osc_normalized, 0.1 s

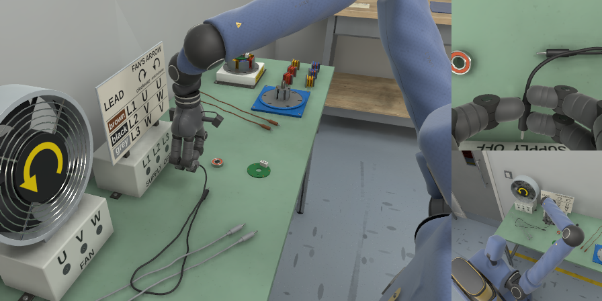R 688 -43 914, 1 0 -100, -28 96 0, 2, tips 0 -14 159, 15 9 161, -15 11 161. Base. Camera 121 551 1517, 50 -65 -57, -80 -60 -1

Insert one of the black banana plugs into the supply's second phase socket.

[0.031, 0.001, -0.033, 0.000, 0.001, 0.026, 1.00, 0.000, 0.000, 0.000, 0.000, -0.007, -0.005, 0.000, -0.007, -0.003, 0.000, 0.000, 0.000]
